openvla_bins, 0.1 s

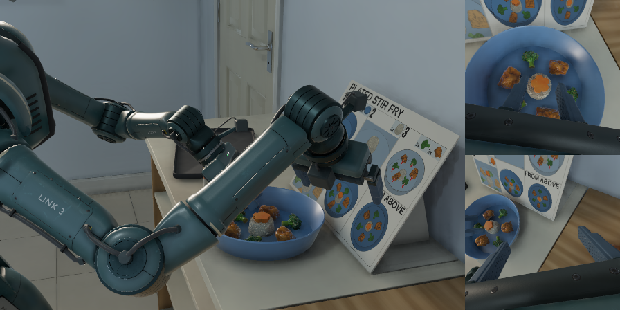R 175 51 937, 33 51 80, 85 21 -48, 110. L 44 90 1210, 67 73 14, -19 35 -92, 45. Base. Camera 611, 1 -93 -37

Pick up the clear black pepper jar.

128 128 128 128 128 128 255 120 112 130 127 130 124 154 128 128 128
